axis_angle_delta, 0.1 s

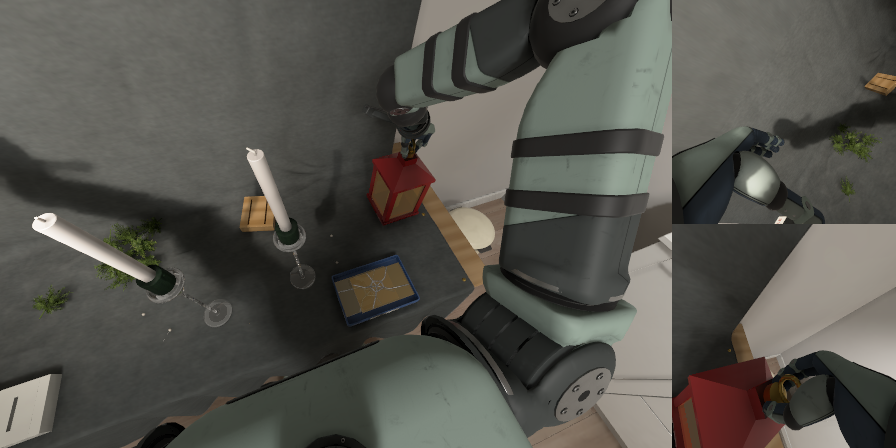R 511 -359 236, -1 0 -100, 43 -90 0, 19, tips 12 23 104, 21 54 105, 5 56 105, -9 36 46. L 419 555 519, 0 0 -100, -98 19 0, 81, tips 13 10 103, 18 -89 104, 3 -90 105, -11 -90 102. Base. Head -20 59. Camera 119 -20 686, 48 -18 -86, -34 -94 0

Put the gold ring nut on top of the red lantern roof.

right position: 0.0 -0.1 0.1; rotation: 0.00 0.01 -1.00 7.5; gripper: 0.4; thumb: 0.1 1.5 -0.4; index: -0.2 -0.8 -0.2; middle: 0.0 -0.8 -0.3; ring: 0.0 0.0 0.0
left position: 0.0 -0.1 0.1; thumb: 0.0 0.0 0.0
base: 0.0 0.0 0.0
